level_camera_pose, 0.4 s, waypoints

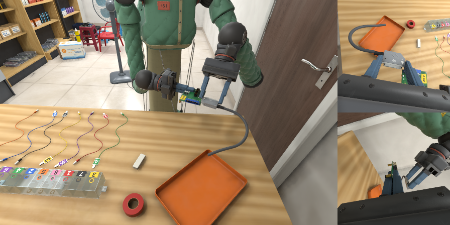R 99 362 579, 93 0 -38, 0 -100 0, 1. L 149 315 464, -30 77 -57, -89 0 46, 54. Camera 537, 2 64 77, 100 -3 0
R525591395593500462500400500001 L537579366470577443411500546054

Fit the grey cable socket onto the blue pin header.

R534589398593500464500400500000 L528582363476576440407500537044
